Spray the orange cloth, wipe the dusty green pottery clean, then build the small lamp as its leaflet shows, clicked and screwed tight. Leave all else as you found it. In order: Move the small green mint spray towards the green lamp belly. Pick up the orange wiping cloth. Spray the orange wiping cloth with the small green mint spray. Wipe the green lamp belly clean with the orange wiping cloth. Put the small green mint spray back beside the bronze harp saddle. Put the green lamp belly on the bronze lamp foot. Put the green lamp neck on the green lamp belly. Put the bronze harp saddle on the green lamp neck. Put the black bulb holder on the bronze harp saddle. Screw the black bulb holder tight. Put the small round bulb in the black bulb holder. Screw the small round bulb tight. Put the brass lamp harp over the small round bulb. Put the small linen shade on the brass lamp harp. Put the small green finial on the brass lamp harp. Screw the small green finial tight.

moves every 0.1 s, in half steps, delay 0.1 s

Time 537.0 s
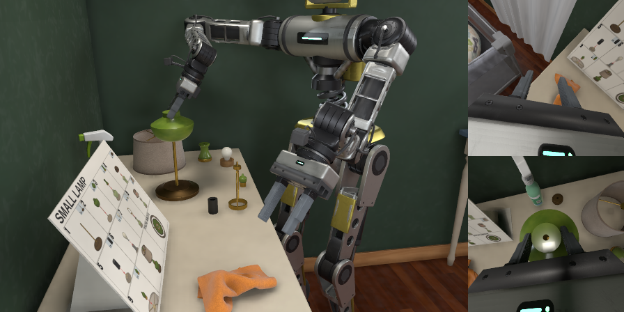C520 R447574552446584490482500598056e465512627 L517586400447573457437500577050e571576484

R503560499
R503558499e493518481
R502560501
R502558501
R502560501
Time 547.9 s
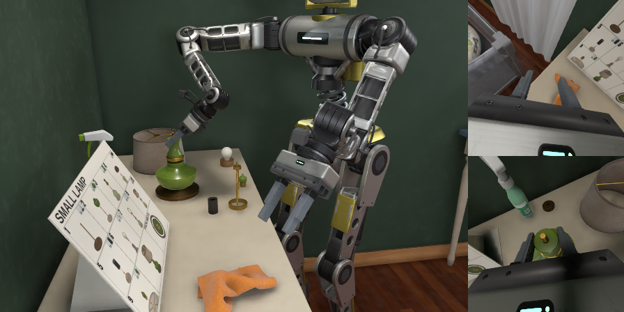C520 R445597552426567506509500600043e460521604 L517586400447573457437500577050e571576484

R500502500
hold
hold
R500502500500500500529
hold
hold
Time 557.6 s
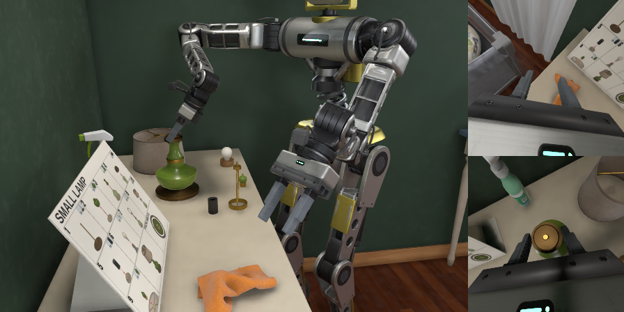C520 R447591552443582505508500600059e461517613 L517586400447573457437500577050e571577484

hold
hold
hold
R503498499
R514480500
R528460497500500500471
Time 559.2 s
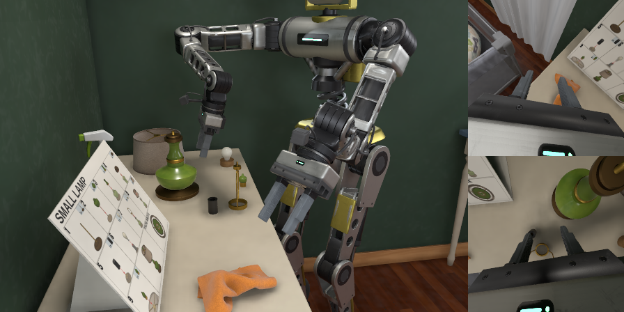C520 R474598527475597500474493596056e461520589 L517586400447573457437500577050e571577484

R526586455501480469500e516550458
R519578464501484477500
R511560481500492486500
R504540493
R498522499
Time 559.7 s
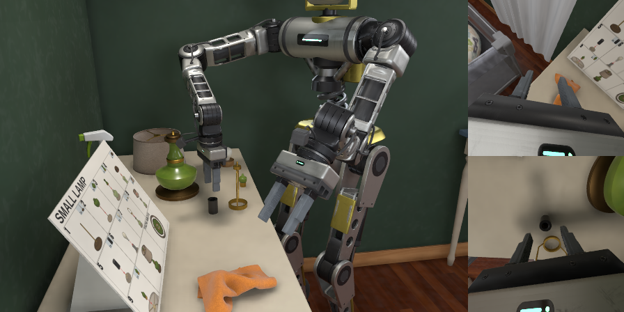C520 R482620515500600501457499590056e465534578 L517586400447573457437500577050e571577484

hold
hold
R500500500500498500500
hold
R500500500500500500500
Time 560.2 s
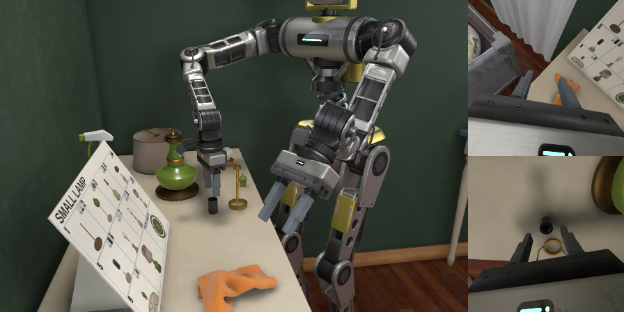C520 R481623515500600500457500590056e466536578 L517586400447573457437500577050e571577484

R499504502
R499522502
R500542500500502500500
R501550498
R500548500
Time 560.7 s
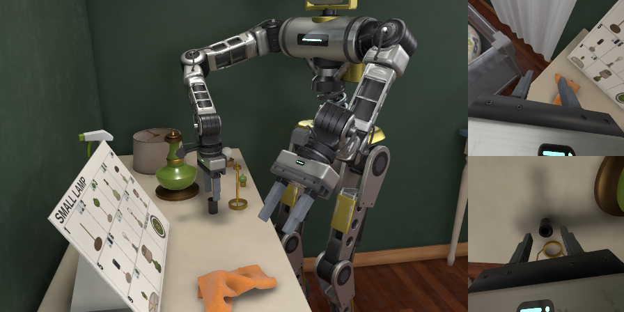C520 R481628515500600500457500590056e467538577 L517586400447573457437500577050e571577484

R500538500
R500526500
R500514500
hold
hold
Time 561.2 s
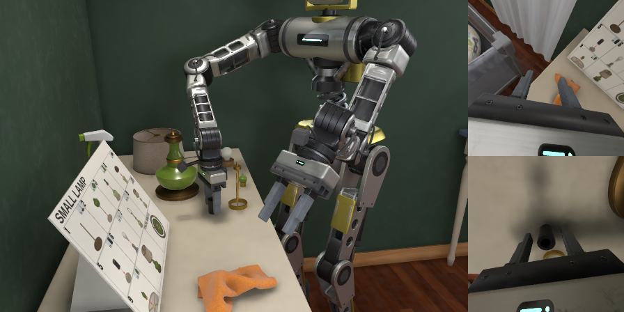C520 R481637515500600500458500591056e470544576 L517586400447573457437500577050e571577484

R500498500500500500467
hold
hold
hold
hold
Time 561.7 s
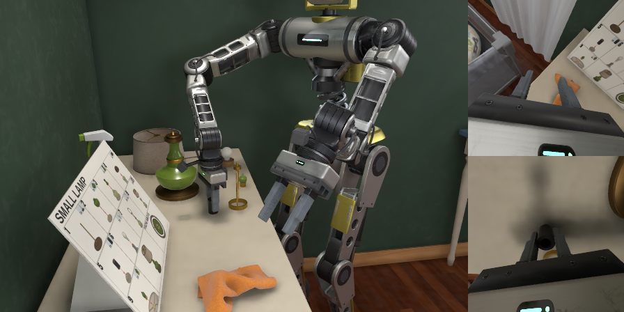C520 R481636515500600500458500591029e470544576 L517586400447573457437500577050e571577484

hold
R499474502500500500490
R497446505
R491424518e474448528
R484414531
R479408542502500501500
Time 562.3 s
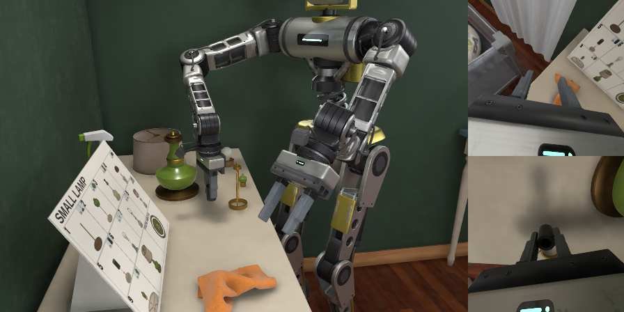C520 R480624518500600500457500591029e466537579 L517586400447573457437500577050e571577484

R478406548
R476408551
R474410553503498499500
R473410554e493446568
R472412556e499448569 Le501500498
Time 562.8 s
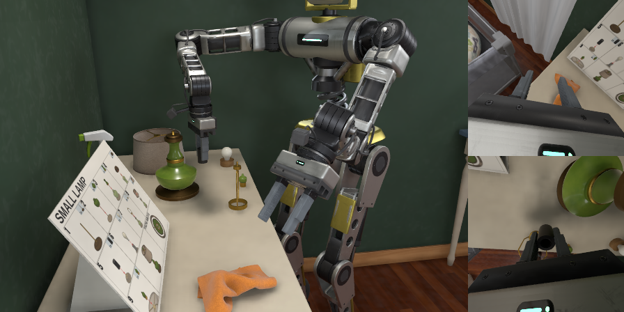C520 R473598531499600500457499590029e460523597 L517586400447573457437500577050e571577484

R470416559
R465420563
R459428569
R455442571
R454476558
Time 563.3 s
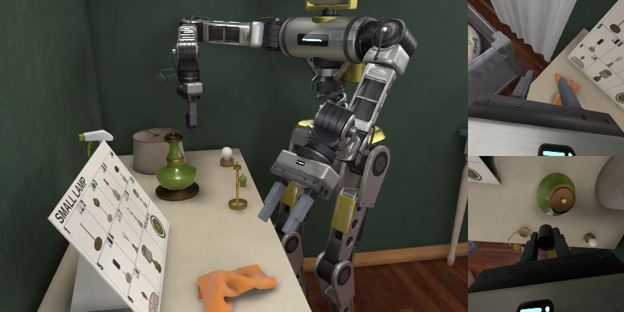C520 R463577549499600500457499590029e462512618 L517586400447573457437500577050e571577484

R456510538498502499500
R467528514
R478528500500500500500
R491516496
R497506498
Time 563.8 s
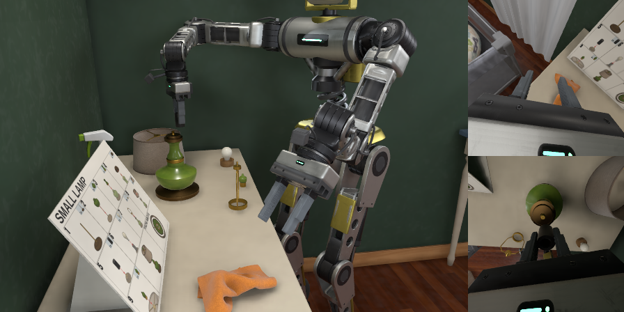C520 R454580555500600500457500590029e464514626 L517586400447573457437500577050e571577484

hold
hold
R487502494e497494491
R474502488e495490482
R474502488e495494482
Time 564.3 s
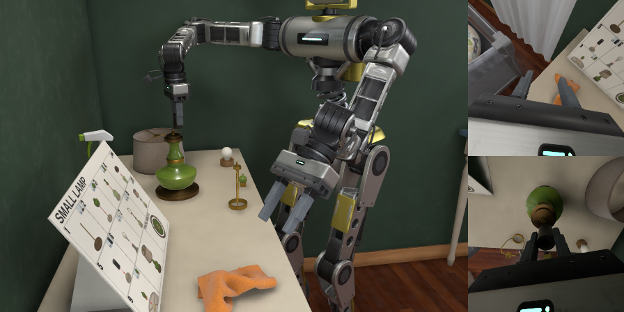C520 R452580554500600500457500590029e464513625 L517586400447573457437500577050e571577484

R481500489e496504488
R490502493
R496508499
R500510500
R500514500
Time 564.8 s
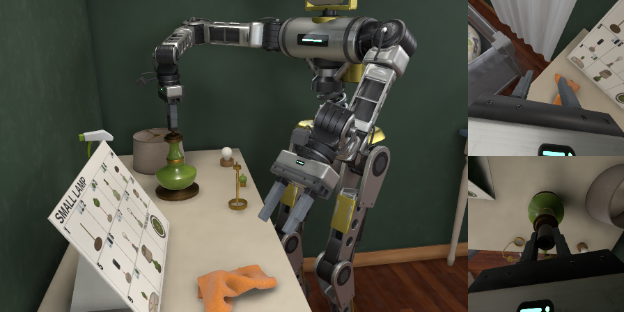C520 R449582552500600500457500590029e463513622 L517586400447573457437500577050e571578484

R500516500
R500514500
R500508500
hold
hold
R498504499500544500500
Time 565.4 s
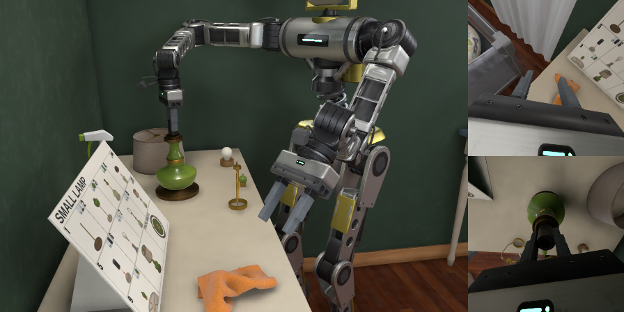C520 R449584552500600500457500590029e463515621 L517586400447573457437500577050e571578484

R498504499500586500500
R498504499500602500500e500496500
R498504499500604500500
R498504499500604500500
R498504499500604500500
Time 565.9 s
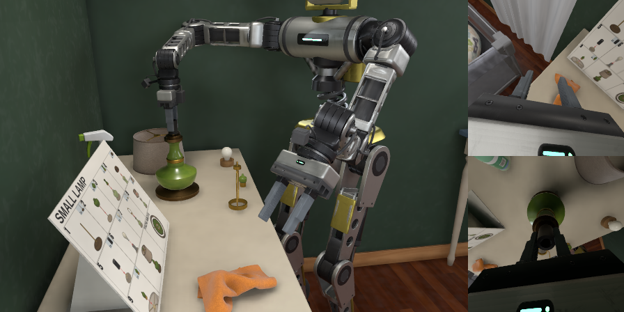C520 R449584552500600500526500597029e463514621 L517586400447573457437500577050e571577484

R498504499500604500500e500500500
R498504499500604500500
R498504499500604500500
R498504499500604500500e500500500
R498504499500604500500
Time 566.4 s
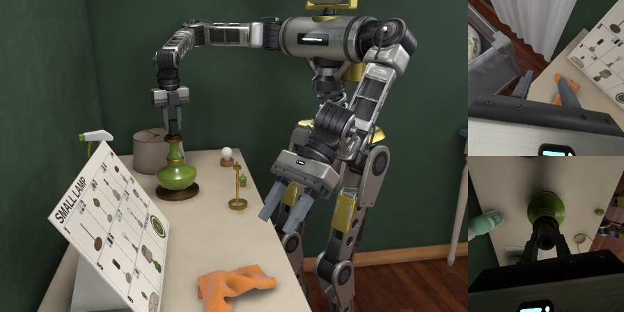C520 R449584552500600500594500533029e463515621 L517586400447573457437500577050e571577484

R498504499500604500500e500498500
R500504500500604500500
R500504500500604500500
R500504500500604500500e500500500
R500504500500604500500
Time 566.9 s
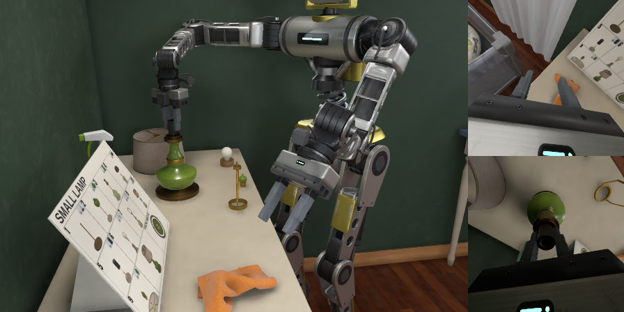C520 R449585552500600500581500441029e463515621 L517586400447573457437500577050e571577484

R498504499500604500500
R500504500500604500500e501496498
R500504500500604500500
R500504500500604500500
R500504500500604500500
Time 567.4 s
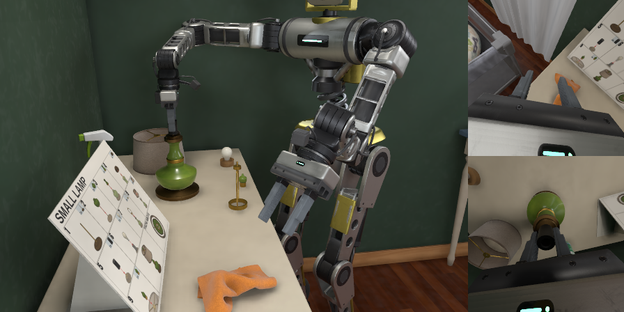C520 R449585552500600500496500400029e463514621 L517586400447573457437500577050e571578484

R498504499500602500500e499496497
R498504499500602500500
R498504499500604500500
R500504500500604500500
R500504500500596500500
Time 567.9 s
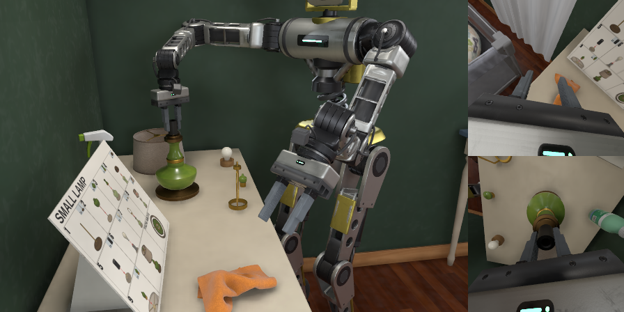C520 R449585552500600500416500446029e463514621 L517586400447573457437500577050e571578484

R498504499500562500500
hold
hold
hold
R500500500
hold
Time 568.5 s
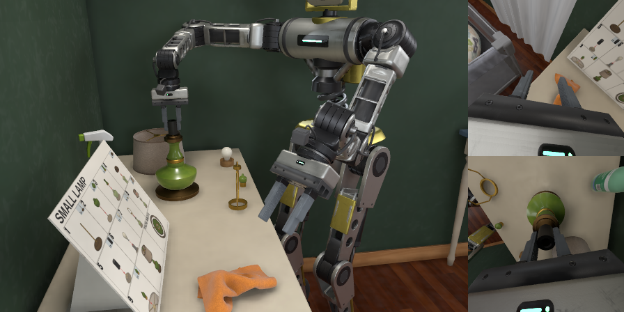C520 R449585552500600500401500490029e463515621 L517586400447573457437500577050e571578484

hold
hold
R498500499500500500511
hold
hold
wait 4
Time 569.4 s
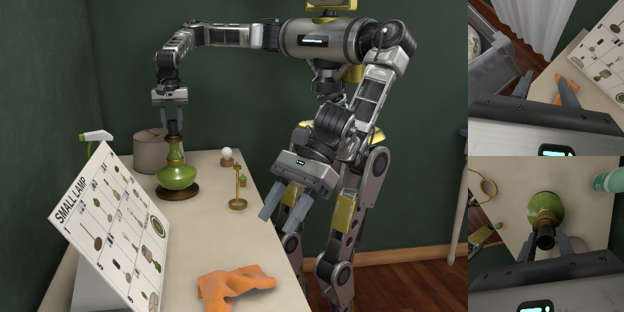C520 R449585552500600500401500490040e463515621 L517586400447573457437500577050e571578484

hold
R502502501500484500500
R501502498500446500500
R501502498500412500500
R500502500500400500500
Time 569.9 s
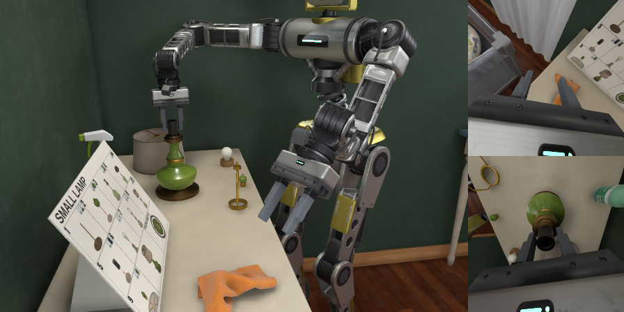C520 R449585552500600500407500463040e463515621 L517586400447573457437500577050e571578484

R500500500500398500500e499496497
R500500500500398500500
R500500500500400500500
R500500500500400500500
R500500500500398500500e501496498 Le500502500
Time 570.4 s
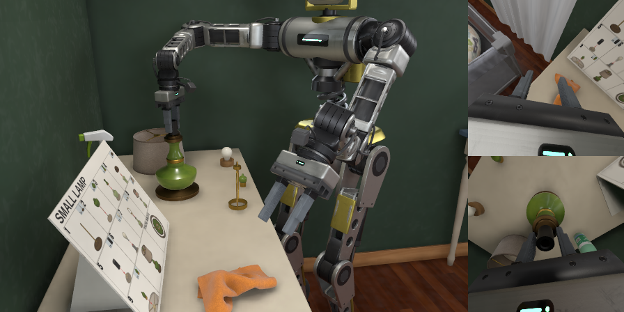C520 R449585552500600500477500403040e463516621 L517586400447573457437500577050e571577484

R500500500500398500500
R500500500500398500500
R500500500500398500500
R500500500500400500500e499498497
R500500500500400500500
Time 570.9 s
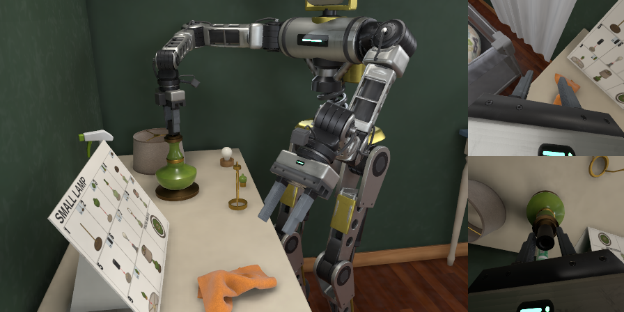C520 R449585552500600500567500426040e463516622 L517586400447573457437500577050e571578484

R500500500500398500500
R499502502500398500500
R499500502500398500500e501496498 Le500502500
R500498500500398500500
R501498498499398502500
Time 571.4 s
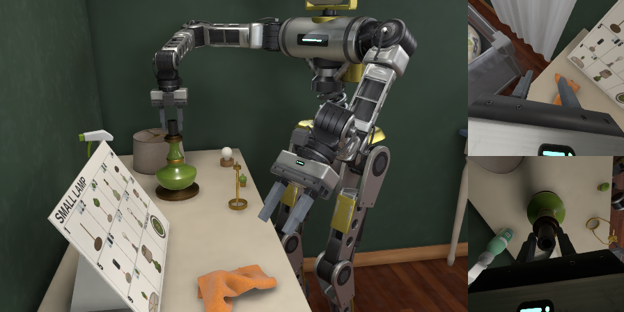C520 R449585552500600500599500513040e463516622 L517586400447573457437500577050e571577484

R500500500499400502500
R500502500500400500500e499496497
R500502500502398501500
R500500500500398500500
R500500500500398500500
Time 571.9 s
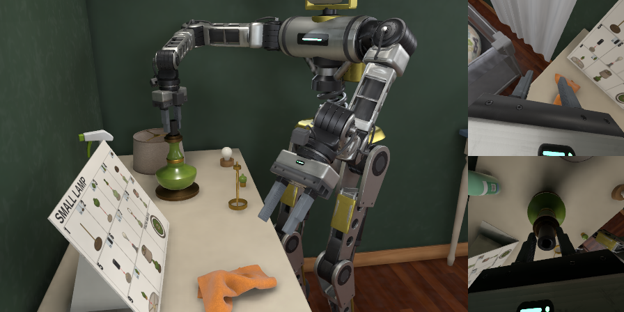C520 R449585552500600500546500589040e463515621 L517586400447573457437500577050e571577484

R498500499500398500500
R500500500500398500500e501494498
R500500500500416500500
R500498500500454500500
hold
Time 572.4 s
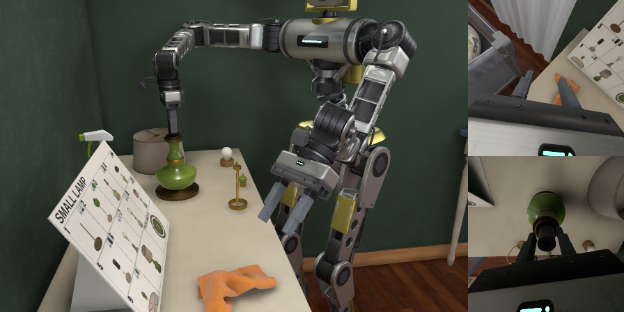C520 R449585552500600500463500593040e463515621 L517586400447573457437500577050e571578484

hold
R500500500500502500485
hold
hold
R501500498500500500492
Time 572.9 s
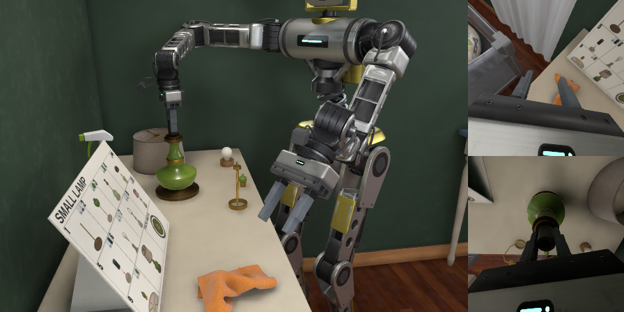C520 R449585552500600500462500592029e463515621 L517586400447573457437500577050e571578484

R501500498500516500500
R501500498500554500500
R501500498500588500500
R501500498500600500500e500498500
R501500498500602500500
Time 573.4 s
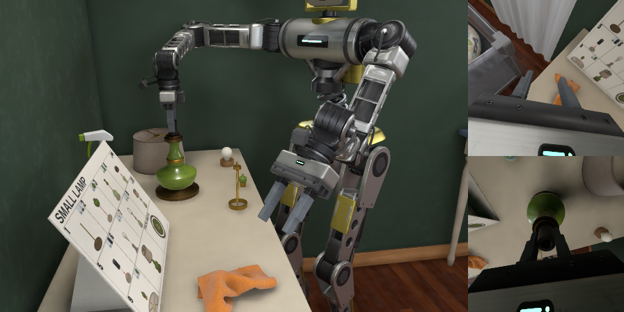C520 R449585552500600500507500600029e463516621 L517586400447573457437500577050e571578484

R501500498500604500500
R501500498500604500500
R499500497500602500500e499498497
R499500497500602500500
R501500496500602500500
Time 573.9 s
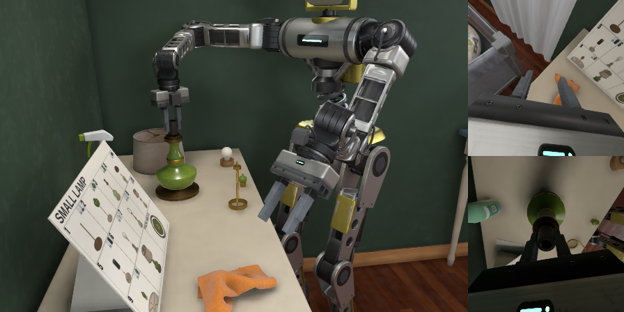C520 R449585552500600500586500551029e463516622 L517586400447573457437500577050e571578484

R499500497500602500500e499498494
R499500497500602500500
R499500497500602500500
R498500496500604500500e499498494
R498500496500604500500
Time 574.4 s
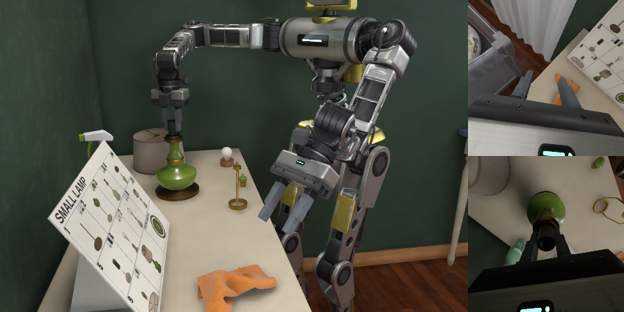C520 R449585552500600500591500459029e463516622 L517586400447573457437500577050e571578484

R498500496500602500500
R498500496500602500500
R498500496500602500500e499496497
R498500496500602500500
R497500498500604500500
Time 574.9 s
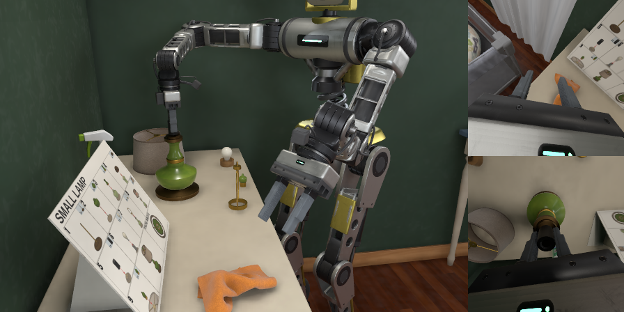C520 R449585552500600500519500402029e463516622 L517586400447573457437500577050e571578484

R497500498500604500500e499498497
R497500498500602500500
R497500498500602500500
R498500499500604500500
R498500499500604500500e499496497
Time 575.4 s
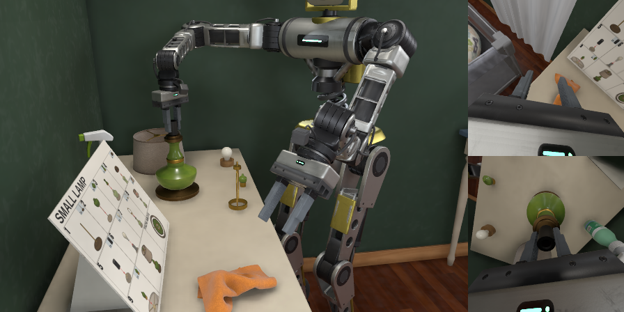C520 R449585552500600500430500429029e463516621 L517586400447573457437500577050e571578484

R498500499500602500500
R498500499500586500500
R498500499500546500500
hold
hold
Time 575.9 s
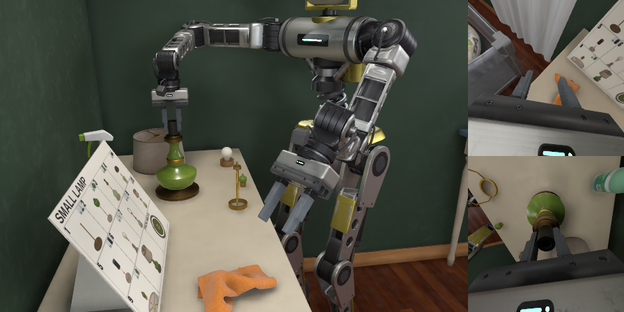C520 R449585552500600500401500490029e463516621 L517586400447573457437500577050e571577484

R498500499500500500511
hold
hold
hold
R502500501500496500500
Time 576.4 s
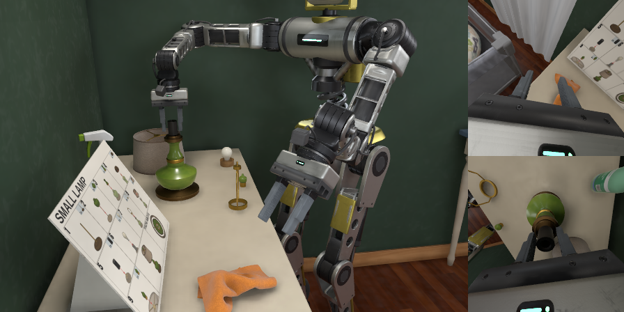C520 R449585552500600500400500490040e463516621 L517586400447573457437500577050e571577484

R502500501500466500500
R500502500500426500500e500496500 Le500502500
R500502500500404500500
R500500500500398500500
R500498500500398500500
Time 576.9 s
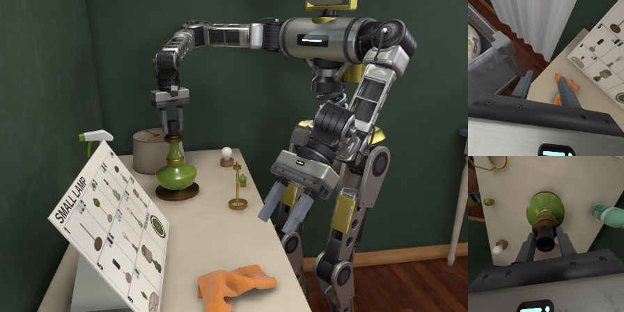C520 R449586552500600500421500438040e463516621 L517586400447573457437500577050e571578484

R500500500500398500500e499498497
R500500500500398500500
R500500500500398500500
R499500502500398500500
R499500502500400500500e500496500 Le500502500
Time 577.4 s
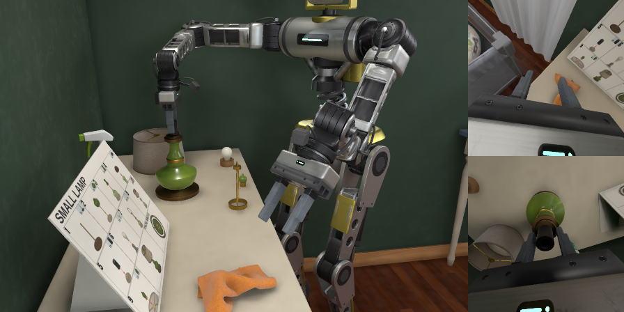C520 R449585552500600500506500400040e463516621 L517586400447573457437500577050e571577484

R500500500500400500500
R501500498500398500500
R500500500500398500500
R500500500500398500500e499496497 Le500502500
R500500500500398500500
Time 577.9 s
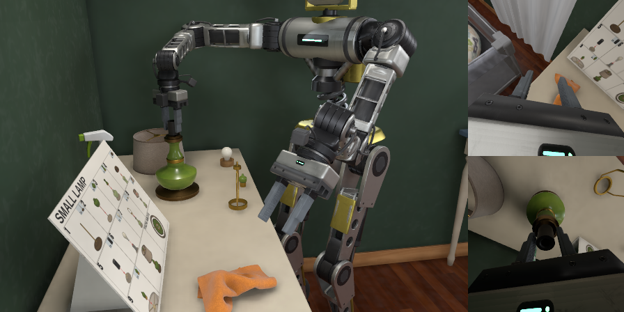C520 R449585552500600500585500448040e463516622 L517586400447573457437500577050e571578484

R500500500500400500500
R500500500500400500500
R500500500500398500500e499498497
R500500500500398500500
R500500500499398502500
